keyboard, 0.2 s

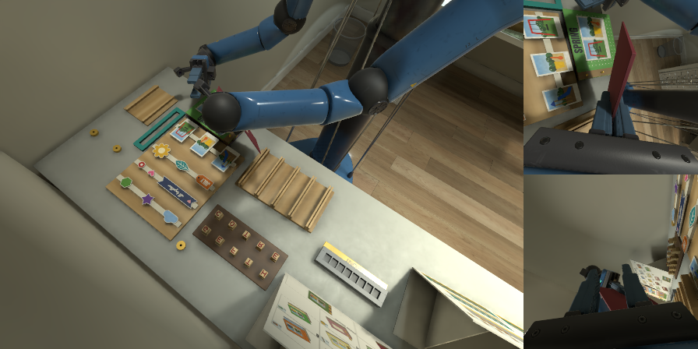R -153 612 596, -7 -28 -96, 7 96 -29, 36. L -22 588 474, 10 80 60, 80 -42 43, 7. Base. Camera 788, 7 89 46, 100 -8 0

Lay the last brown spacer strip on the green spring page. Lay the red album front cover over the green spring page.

R> d9 r10 w2 q7 j5 L> a3 r5 w4 i8 q10 l10 x6
